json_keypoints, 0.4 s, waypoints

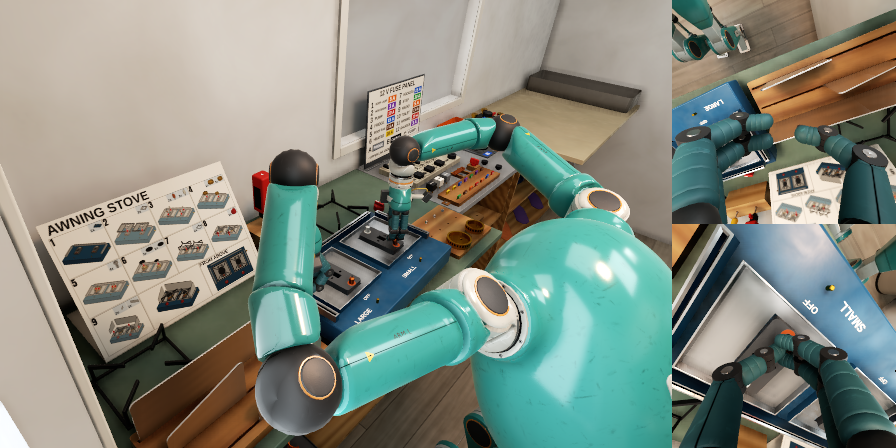R 461 -20 100, -7 6 -100, -84 54 9, 0, tips 0 -7 144, 12 -2 143, -12 -1 144. L 330 391 224, 0 0 -100, 25 97 0, 20, tips 0 19 129, 12 -18 131, -12 -18 131. Base. Camera -137 725 752, 62 -56 -55, -64 -76 5
{"right": {"points": [469.4, -27.0, 219.6, 469.1, -25.7, 99.2, 452.4, -14.8, 101.0], "thumb": [0.0, -6.6, 144.3], "index": [11.5, -1.7, 142.9], "middle": [-11.5, -0.9, 143.6]}, "left": {"points": [330.0, 391.5, 344.3, 335.2, 410.8, 224.3, 325.0, 371.7, 224.3], "thumb": [0.0, 19.2, 129.3], "index": [11.5, -18.4, 130.7], "middle": [-11.5, -18.2, 130.8]}, "base": [0.0, 0.0, 0.000]}

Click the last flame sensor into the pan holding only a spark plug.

{"right": {"points": [466.7, -25.3, 221.1, 470.2, -27.6, 100.2, 444.8, -11.1, 103.0], "thumb": [0.0, -16.5, 145.2], "index": [11.5, 15.6, 146.1], "middle": [-11.5, 15.3, 146.6]}, "left": {"points": [330.5, 391.6, 344.3, 335.7, 410.9, 224.3, 325.5, 371.7, 224.4], "thumb": [0.0, 19.0, 129.4], "index": [11.5, -18.5, 130.6], "middle": [-11.5, -18.7, 131.2]}, "base": [-0.1, 0.0, 0.000]}
